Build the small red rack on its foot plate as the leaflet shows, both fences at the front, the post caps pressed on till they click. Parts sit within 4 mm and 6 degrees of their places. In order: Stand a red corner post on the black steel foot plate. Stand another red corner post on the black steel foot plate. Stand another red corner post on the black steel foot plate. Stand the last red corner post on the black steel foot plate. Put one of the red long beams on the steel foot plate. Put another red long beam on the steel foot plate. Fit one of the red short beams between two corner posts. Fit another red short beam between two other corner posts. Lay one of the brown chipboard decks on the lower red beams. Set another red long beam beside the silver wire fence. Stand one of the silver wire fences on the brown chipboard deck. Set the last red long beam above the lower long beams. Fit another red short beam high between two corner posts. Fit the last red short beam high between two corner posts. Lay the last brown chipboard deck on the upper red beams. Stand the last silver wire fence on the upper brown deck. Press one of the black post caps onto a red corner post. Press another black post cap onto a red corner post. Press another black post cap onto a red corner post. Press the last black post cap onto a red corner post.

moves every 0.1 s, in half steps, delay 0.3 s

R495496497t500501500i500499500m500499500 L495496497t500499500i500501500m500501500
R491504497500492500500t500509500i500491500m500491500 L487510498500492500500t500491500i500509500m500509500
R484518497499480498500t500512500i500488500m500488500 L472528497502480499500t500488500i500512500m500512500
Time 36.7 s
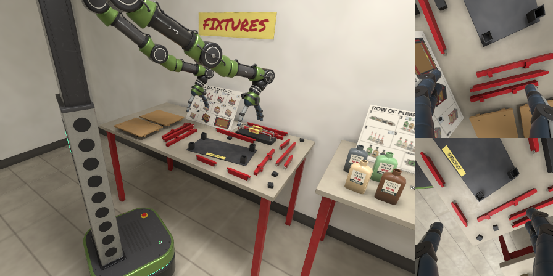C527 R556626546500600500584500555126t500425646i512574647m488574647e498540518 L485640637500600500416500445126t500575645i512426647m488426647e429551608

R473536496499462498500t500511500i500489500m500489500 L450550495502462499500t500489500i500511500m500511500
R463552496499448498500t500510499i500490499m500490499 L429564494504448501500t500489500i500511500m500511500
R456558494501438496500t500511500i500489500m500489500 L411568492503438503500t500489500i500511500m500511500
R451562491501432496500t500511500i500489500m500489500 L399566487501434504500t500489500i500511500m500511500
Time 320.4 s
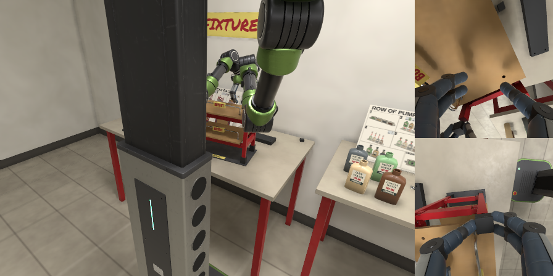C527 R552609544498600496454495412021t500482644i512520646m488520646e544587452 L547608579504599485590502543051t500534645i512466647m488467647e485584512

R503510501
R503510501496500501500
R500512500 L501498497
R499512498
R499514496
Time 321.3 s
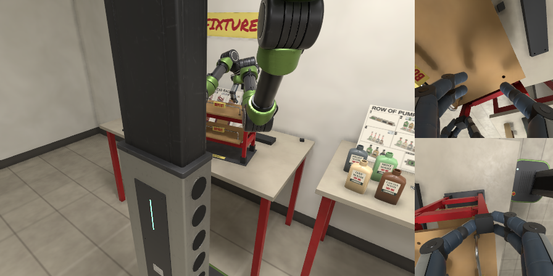C527 R552612545498600493454493412021t500482644i512520646m488520646e544586452 L547608580504599485590502543051t500534645i512466647m488467647e485584512

R501514497
R501518496
R501522496
R501526496
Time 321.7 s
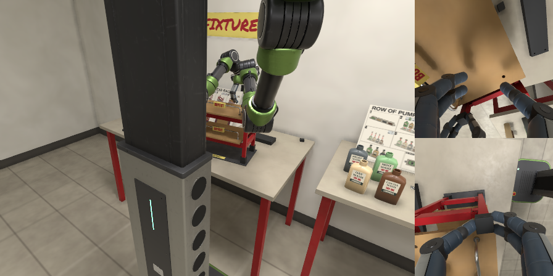C527 R553614545498600494454493412021t500482644i512520646m488520646e544587452 L547608579504599485590502543051t500534645i512466647m488467647e485584512

hold
R502500499500500500500t500524489i500479492m500480492
R501500497
hold
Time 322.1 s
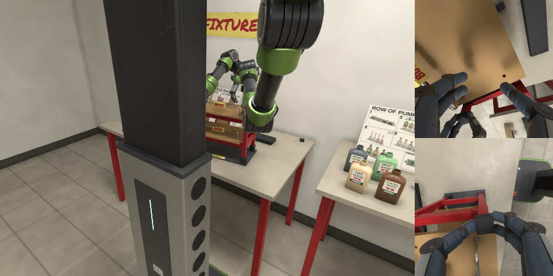C527 R553615545498600494454494412020t500482643i512520646m488520646e544587451 L547608579504599486590502543051t500534645i512466647m488467647e485584512

hold
hold
R498502494
hold
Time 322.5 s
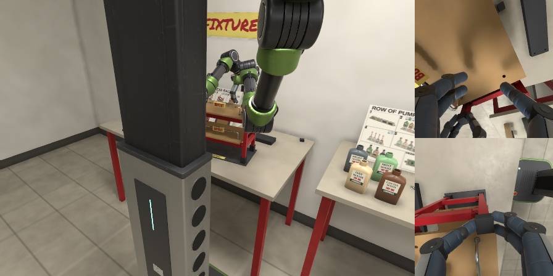C527 R553614546498600494454494412020t500482643i512520646m488520646e544587452 L548608580504599485590502543051t500534645i512466647m488467647e485584512

hold
R500502494498500501500t500519492i500484494m500484494
Rt500506498i500494499m500494499
Rt500499500i500501500m500501500
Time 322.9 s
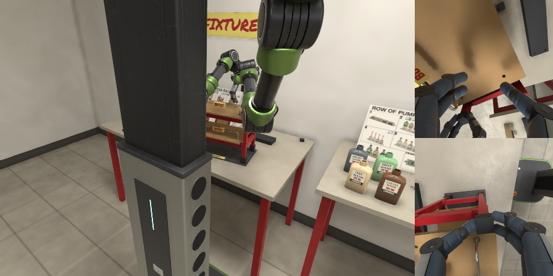C527 R553614545498600494454494412021t500482643i512520646m488520646e544587451 L547608579504599485590502543051t500534645i512466647m488467647e485584512

Rt500498500i500502500m500502500
Rt500497500i500503500m500503500
R501498496t500496500i500504500m500504500
R501482497t500487501i500511500m500510500
R501462497
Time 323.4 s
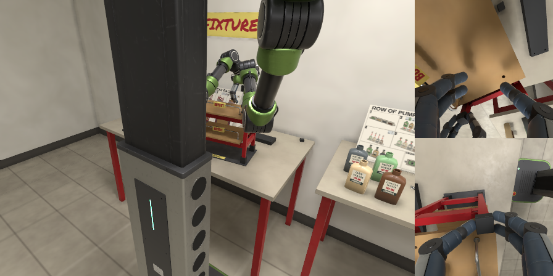C527 R553614545497600494454493412025t500480643i512522646m488522646e544587451 L547608580504599485590502543051t500534645i512466647m488467647e485584512

R499432498t500491501m500507500
R507410496t500496501 L504496492501500502500
R537404486499510504500 L527486472499504509500
R577414472496522508500m500501500 L552476447497508516500
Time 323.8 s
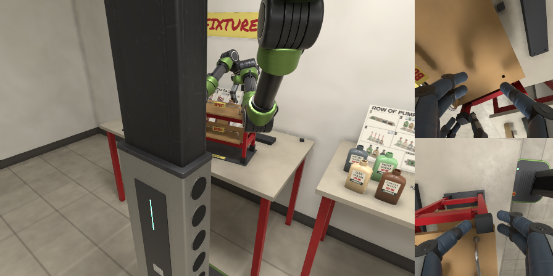C527 R553611545497600493454493412046t500468644i512532647m488531646e544586453 L547608580504599485590502543051t500534645i512466647m488467647e485584512

R615438460496534512500 L572472432497510522500
R637464450496540514500 L579476427497510522500
R646486445497542516500 L579480432497508522500
R647498443495542516500 L573484436496508520500
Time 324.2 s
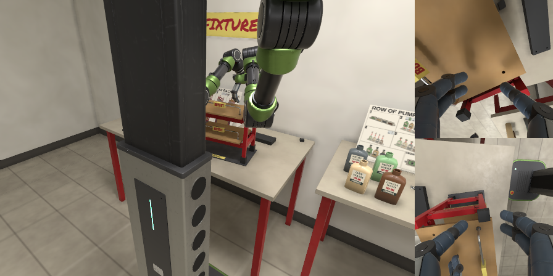C527 R559597543495600493448491415050t500466645i512533647m488533646e549583457 L552606575499599484591507541051t500534645i512466647m488467647e490582512

R647504441495542516500 L570486439496508520500
R645506441495542516500 L567488442497510518500
R646508439496540518500 L566490444497510516500
R646508439496540518500 L564490445497510516500
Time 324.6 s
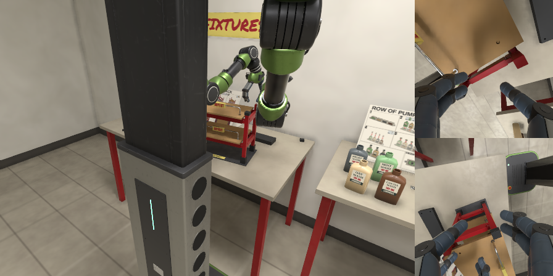C527 R583595535484598493431484430050t500466645i512533647m488533646e561582455 L564603565486598483591519536051t500534645i512466647m488467647e500577510

R646508437496538520500 L561490444496510514500
R645506435496538520500 L560492444496510514500
R644504433497536522500 L556492446496512512500
R638504433498536520500 L552490447496512512500
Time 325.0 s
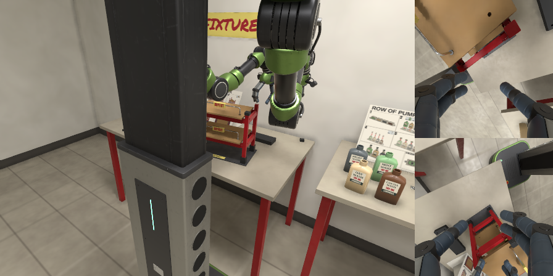C527 R606596525472596496419474447050t500466645i512533647m488533646e573581452 L575602556476595482591529530051t500534645i512466647m488467647e510571509

R622504441497530518500 L543492452497510509500
R596502451499524515500 L534492461496508508500
R561500467499516509500 L522494476
hold
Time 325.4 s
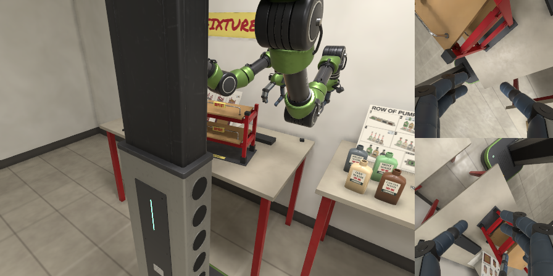C527 R629597515460592501414463465050t500466645i512533647m488533646e587576449 L584601547467593482590536524051t500534645i512466647m488467647e517565507

R506498494500504500500
R497498499
hold
hold
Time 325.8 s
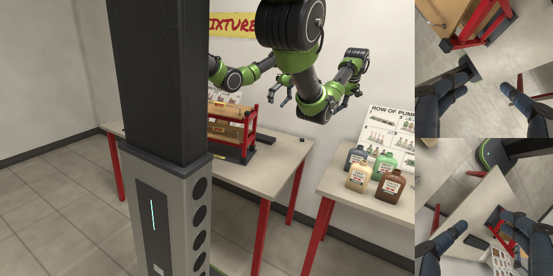C527 R639598510455589504413458473050t500466645i512533647m488533646e592574447 L588600543464592481590539521051t500534645i512466647m488467647e520563506

hold
hold
R494498500 L494498500
hold
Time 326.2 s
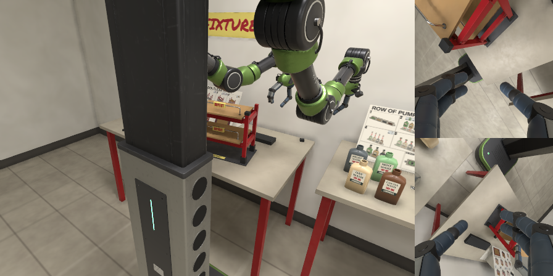C527 R639598510456589504413458473050t500466645i512533647m488533646e592574447 L588600543465592481590539521051t500534645i512466647m488467647e520563506

hold
hold
hold
hold
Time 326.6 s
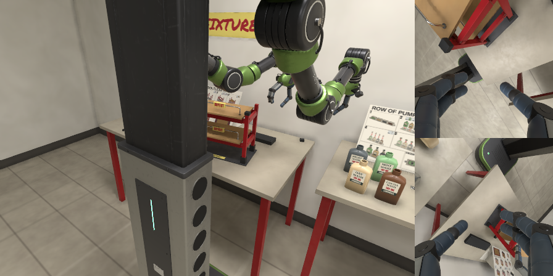C527 R639598510456589504413458473050t500466645i512533647m488533646e591574447 L588600544465592481590539521051t500534645i512466647m488467647e520563506

B497500500
B486500500
B472500500
B459500500
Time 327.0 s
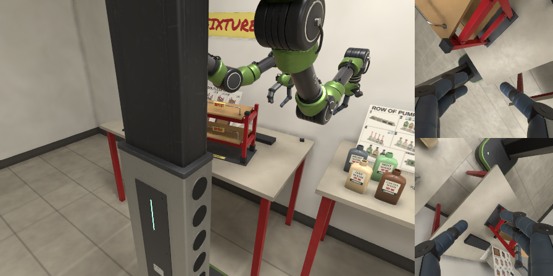C527 R639598510455589504413458473050t500466645i512533647m488533646e591574447 L588600543464592481590539521051t500534645i512466647m488467647e519563506

B449500501
B442500501
B439500500
R499502504 B442500500
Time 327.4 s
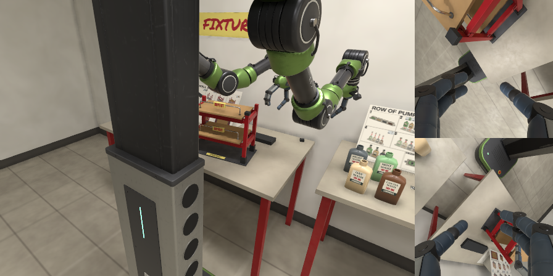C527 R629598497455589504413458473050t500466645i512533647m488533646e581574434 L578600531465592481590539521051t500534645i512466647m488467647e509564492

B449500501
B458500501
B470500500
B485500500
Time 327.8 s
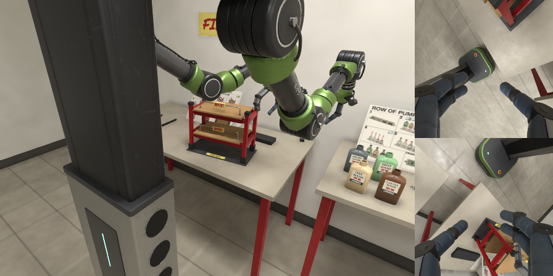C527 R613597477456590505413458473050t500466645i512533647m488533646e567574414 L562599510465592481590539521051t500534645i512466647m488467647e495563473

B498501500
B507505500
B513510500
B519515500
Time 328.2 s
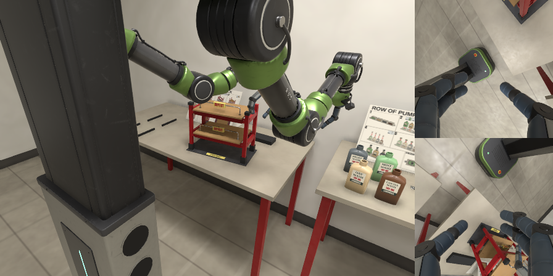C527 R609597470456590505413458473050t500466645i512533647m488533646e562573408 L557599503465592481590539521051t500534645i512466647m488467647e490562467

L489496499 B525520500
B530524500
B535528500
B539531501
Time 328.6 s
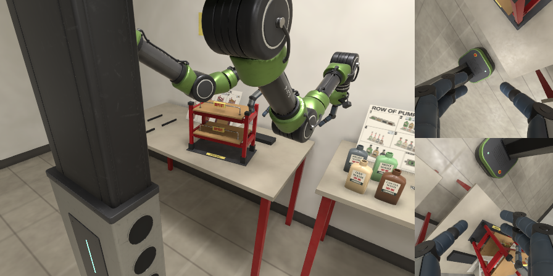C527 R609598481455589504413458473050t500466645i512533647m488533646e561574418 L558600514465592481590539521051t500534645i512466647m488467647e490563476

B543534501
B547536500
B549538500
B550540501
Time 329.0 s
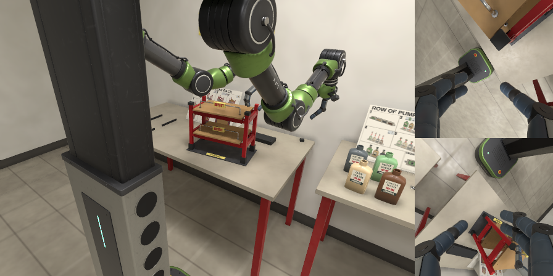C527 R608598502455589504413458473050t500466645i512533647m488533646e561574439 L556600535465592481590539521051t500534645i512466647m488467647e489563498

B551540501
B551540500
B550539500
B548538500
